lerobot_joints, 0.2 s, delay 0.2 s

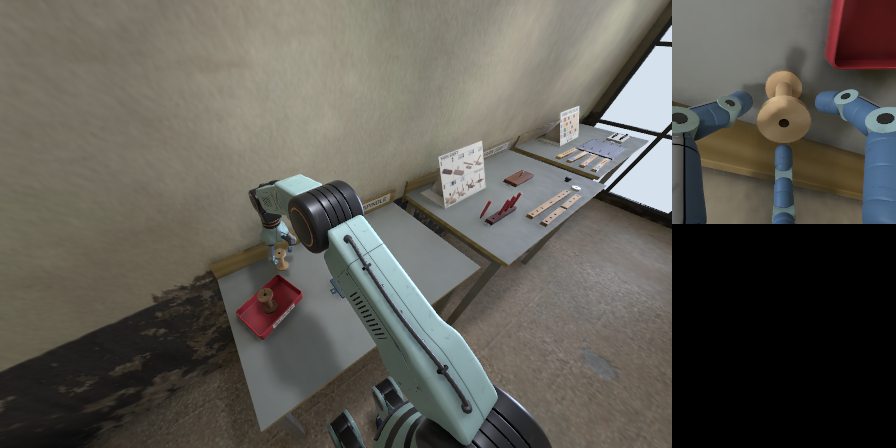R joints -5 49 62 -1 59 -75, 618 63 87, 0 1 -100, 16 99 1, 62, tips 0 -39 147, 34 20 146, -34 19 146. Torso joints 202. Base. Head -32 43. Camera 47 166 735, 62 -39 -68, -53 -85 0
{"j1.pos": -5.4, "j2.pos": 48.9, "j3.pos": 61.9, "j4.pos": -0.8, "j5.pos": 58.6, "j6.pos": -75.2, "grip.pos": 43, "thumb_x.pos": 0.0, "thumb_y.pos": -39.0, "thumb_z.pos": 146.8, "index_x.pos": 33.6, "index_y.pos": 19.5, "index_z.pos": 146.5, "middle_x.pos": -33.7, "middle_y.pos": 19.1, "middle_z.pos": 146.5, "t1.pos": 201.6, "forward.pos": 0.0, "left.pos": 0.0, "turn_left.pos": 0.0, "pan.pos": -31.8, "tilt.pos": 43.0}

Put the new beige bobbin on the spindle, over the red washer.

{"j1.pos": -5.4, "j2.pos": 49.0, "j3.pos": 61.8, "j4.pos": -0.8, "j5.pos": 58.5, "j6.pos": -75.2, "grip.pos": 38, "thumb_x.pos": 0.0, "thumb_y.pos": -34.0, "thumb_z.pos": 146.8, "index_x.pos": 29.9, "index_y.pos": 17.4, "index_z.pos": 146.6, "middle_x.pos": -29.9, "middle_y.pos": 17.3, "middle_z.pos": 146.6, "t1.pos": 201.7, "forward.pos": 0.1, "left.pos": 0.0, "turn_left.pos": 0.0, "pan.pos": -31.7, "tilt.pos": 43.0}
